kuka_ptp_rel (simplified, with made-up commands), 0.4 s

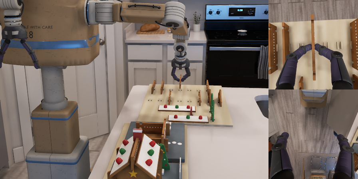R joints 126 -13 -106 78 -73 39 92, 347 7 290, 0 0 -100, 0 100 0, 126, tips 0 -74 146, 0 74 147. L joints 97 79 113 99 33 -2 4, -259 607 70, -47 1 -88, 1 100 0, 2, tips 0 10 145, 0 -9 146. Torso joints 650. Base. Camera 1588 616 604, -94 -13 -30, -13 99 -2

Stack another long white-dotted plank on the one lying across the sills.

R: PTP_REL {A1 -0.02, A2 0.02, A3 -0.05, A4 -0.04, A5 0.01, A6 0.01, A7 -0.06}
L: PTP_REL {A1 -0.58, A2 -2.41, A3 -2.48, A4 2.10, A5 3.03, A6 -0.83, A7 -0.89}
L: GRIP(0.0)
